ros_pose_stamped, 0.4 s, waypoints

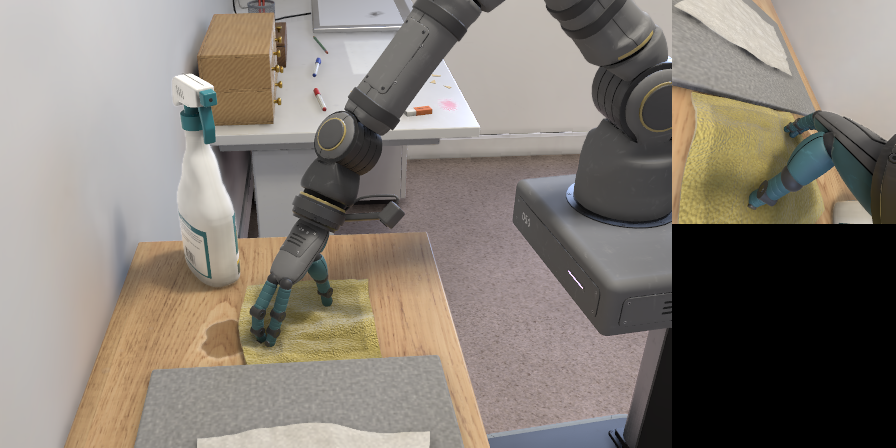R 533 114 11, 1 2 -100, 79 61 2, 81, tips 14 -12 103, 18 89 104, 4 90 105. Camera 605 817 549, -15 -85 -50, -98 18 -2
pose: {position: {x: 0.5327, y: 0.1143, z: 0.0112}, orientation: {x: 0.442, y: 0.897, z: 0.011, w: 0.003}}
gripper: {position: 0.0806}
thumb: {thumb_x: 0.0136, thumb_y: -0.0116, thumb_z: 0.1027}
index: {index_x: 0.0179, index_y: 0.0892, index_z: 0.1042}
middle: {middle_x: 0.0041, middle_y: 0.0904, middle_z: 0.1046}

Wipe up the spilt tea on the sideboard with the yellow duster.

pose: {position: {x: 0.5840, y: 0.1077, z: 0.0076}, orientation: {x: 0.442, y: 0.897, z: 0.006, w: 0.003}}
thumb: {thumb_x: 0.0128, thumb_y: -0.0073, thumb_z: 0.1037}
index: {index_x: 0.0178, index_y: 0.0887, index_z: 0.1042}
middle: {middle_x: 0.0029, middle_y: 0.0913, middle_z: 0.1051}
